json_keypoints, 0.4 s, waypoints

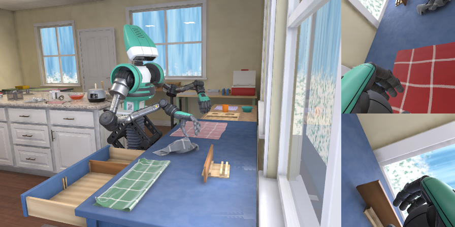R 499 -398 960, 34 -45 -82, 94 24 26, 32, tips 15 23 124, 20 70 125, 4 71 125, -12 71 121, -28 73 109. L 428 202 959, 0 1 -100, -57 82 0, 32, tips 15 -23 124, 21 -70 125, 4 -70 125, -13 -71 122, -28 -73 110. Base. Camera 813 -1618 1329, -32 92 -20, 95 32 -3
{"right": {"points": [458.1, -343.6, 1058.1, 475.1, -404.5, 952.8, 523.8, -391.9, 966.2], "thumb": [15.1, 23.4, 124.2], "index": [20.4, 70.1, 124.9], "middle": [4.4, 70.7, 124.9], "ring": [-12.4, 71.2, 121.4], "little": [-27.7, 72.6, 109.2]}, "left": {"points": [428.1, 201.2, 1078.5, 413.1, 223.4, 958.6, 442.9, 180.3, 958.4], "thumb": [14.9, -22.9, 124.4], "index": [21.4, -70.3, 125.4], "middle": [4.3, -70.4, 125.3], "ring": [-12.9, -70.6, 121.8], "little": [-28.0, -73.1, 109.6]}, "base": [0.0, 0.0, 0.000]}

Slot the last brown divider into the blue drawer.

{"right": {"points": [577.6, -493.0, 1072.6, 563.0, -509.6, 951.8, 614.4, -499.8, 955.6], "thumb": [15.2, 23.4, 124.0], "index": [20.4, 70.7, 125.0], "ring": [-12.4, 71.5, 121.4], "little": [-27.6, 72.7, 109.2]}, "left": {"points": [427.9, 200.7, 1078.7, 412.8, 223.2, 958.9, 442.9, 179.7, 958.6], "thumb": [14.8, -22.6, 124.2], "index": [21.8, -70.8, 125.5], "middle": [4.3, -70.3, 125.8], "little": [-27.8, -72.7, 109.7]}, "base": [0.1, -0.1, 0.000]}
